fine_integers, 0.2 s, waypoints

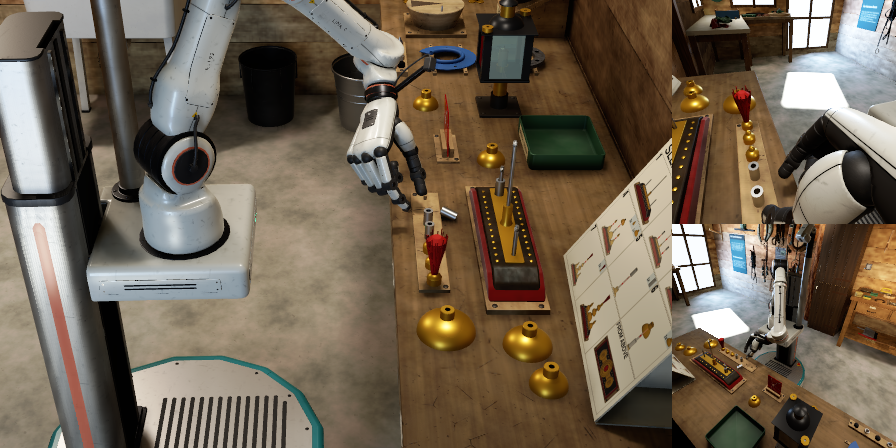R 496 67 65, 46 -31 -83, -57 -82 0, 22, tips 21 36 176, 21 98 178, 9 62 105, -14 57 94, -30 55 84. Base. Camera 326 -1452 1040, 1 82 -57, 100 -2 -1
49612,6693,6502,27243,-8567,8228,2248,2143,3579,17649,2142,9759,17833,868,6155,10464,-1378,5685,9397,-3042,5535,8428,0,0,0

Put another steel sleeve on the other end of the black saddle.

49610,6674,6457,27260,-8625,8132,2279,2184,3520,17645,2183,9648,17822,849,6188,10508,-1381,5684,9403,-3008,5558,8485,-42,21,-1
